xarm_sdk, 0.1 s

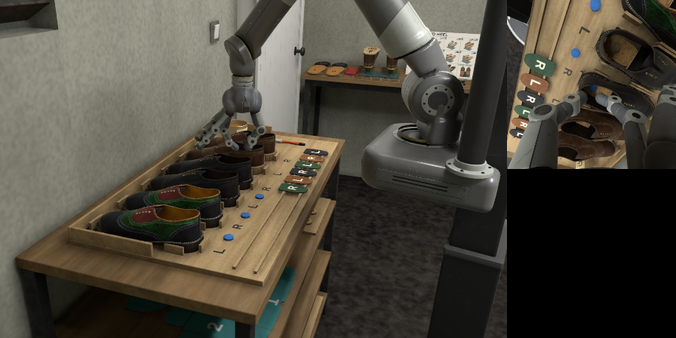R 568 3 157, 0 0 -100, 82 58 0, 14, tips 0 -20 176, 30 121 160, 0 18 178, -30 125 157. Base. Camera -135 1151 641, 46 -80 -39, -86 -50 2
arm.set_servo_cartesian([567.9, 2.5, 157.0, 179.8, 0.1, 125.4])
arm.set_gripper_position(78)
arm.move_thumb(0.0, -19.8, 175.9)
arm.move_index(30.3, 121.2, 160.1)
arm.move_middle(0.0, 17.6, 178.2)
arm.move_ring(-30.3, 124.8, 157.0)
base.move(0.0, 0.0, 0.0)

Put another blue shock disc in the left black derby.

arm.set_servo_cartesian([546.0, 10.6, 160.9, 179.8, 0.1, 143.9])
arm.set_gripper_position(77)
arm.move_thumb(0.0, -19.5, 175.9)
arm.move_index(30.3, 125.0, 156.5)
arm.move_middle(0.0, 16.8, 178.1)
arm.move_ring(-30.3, 124.7, 157.1)
base.move(-0.1, 0.0, 0.0)
